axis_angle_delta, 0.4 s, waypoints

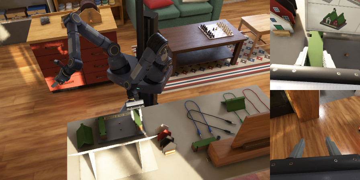R 506 -376 209, 33 -69 -64, -90 -43 0, 56. L 470 200 71, 53 42 -73, 62 -78 0, 36. Base. Camera 1200 584 1148, -63 -33 -70, -43 90 -4

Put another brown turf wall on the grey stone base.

right position: 0.0 0.0 0.0
left position: 0.0 0.0 -1.0; rotation: -0.25 -0.97 -0.04 0.3; gripper: 2.6
base: 0.0 0.0 0.0
